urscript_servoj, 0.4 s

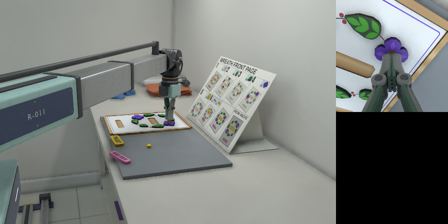R joints -49 91 228 229 0 -90 19, 655 689 53, 0 0 -100, 49 -87 0, 0. Torso joints 563. Base. Camera 252 -558 476, 29 91 -30, 95 -30 2
servoj([-0.8498, 1.5799, 0.228, 0.229, 0.0026, -1.5789, 0.3350])
rq_move(255)
set_torso([0.563])
set_base([0.000, 0.000, 0.0000])

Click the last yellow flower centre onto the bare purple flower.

servoj([-0.8363, 1.6079, 0.184, 0.185, 0.0029, -1.6066, 0.3217])
rq_move(191)
